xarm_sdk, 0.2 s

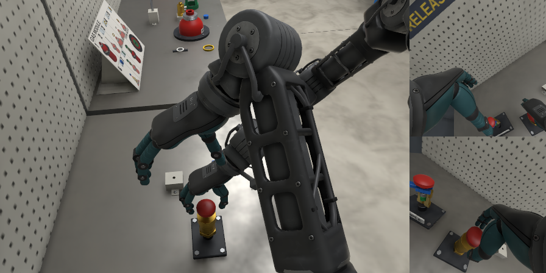R 475 -122 1012, 1 0 -100, 100 -1 1, 61, tips 15 9 124, 24 85 126, 7 85 126, -10 40 66. L 509 -12 1300, 0 0 -100, -100 0 0, 96, tips 15 12 123, 21 -106 124, 4 -106 125, -13 -107 122. Base. Camera 486 322 1669, -3 -73 -69, -100 8 -5
right.set_servo_cartesian([475.5, -122.5, 1011.6, 179.6, -0.2, 89.2])
right.set_gripper_position(538)
right.move_thumb(14.9, 8.9, 124.3)
right.move_index(23.5, 84.6, 125.7)
right.move_middle(6.7, 84.7, 125.6)
right.move_ring(-9.9, 40.1, 65.8)
left.set_servo_cartesian([508.6, -12.2, 1299.5, 180.0, 0.0, -90.0])
left.set_gripper_position(850)
left.move_thumb(15.1, 12.0, 123.1)
left.move_index(21.1, -105.7, 124.2)
left.move_middle(4.0, -106.2, 125.3)
left.move_ring(-12.5, -106.9, 121.6)
base.move(0.0, 0.0, 0.0)

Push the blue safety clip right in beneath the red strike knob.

right.set_servo_cartesian([475.1, -126.1, 1017.6, 179.6, -0.2, 89.2])
right.set_gripper_position(535)
right.move_thumb(14.9, 9.1, 124.3)
right.move_index(23.5, 84.4, 125.7)
right.move_middle(6.6, 84.6, 125.6)
right.move_ring(-9.9, 40.0, 66.2)
left.set_servo_cartesian([508.6, -12.2, 1299.6, 180.0, 0.0, -90.0])
